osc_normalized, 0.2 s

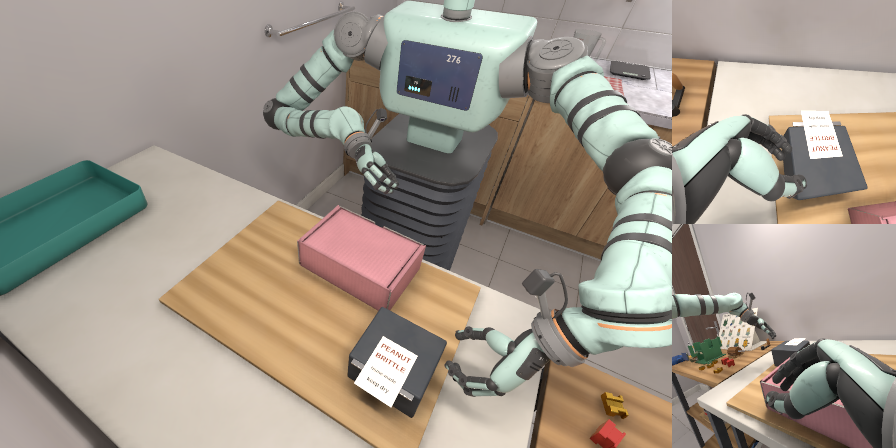R 334 25 151, -2 87 -49, 97 13 20, 11, tips 13 27 103, 18 50 104, 3 51 105. L 634 266 138, -26 -76 -60, -83 -14 53, 30, tips 13 -18 104, 18 -61 105, 4 -61 105. Base. Camera 940 244 600, -64 -38 -67, -53 85 2

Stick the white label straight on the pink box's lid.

[0.002, 0.002, 0.000, 0.000, 0.000, 0.000, 1.00, 0.006, 0.064, -0.024, -0.006, -0.044, -0.017, 0.000, -0.021, -0.008, 0.000, 0.000, 0.000, 0.000, 0.000, 0.000, 0.24, 0.000, 0.000, 0.000, 0.000, 0.000, 0.000, 0.000, 0.000, 0.000, 0.000, 0.000, 0.000]
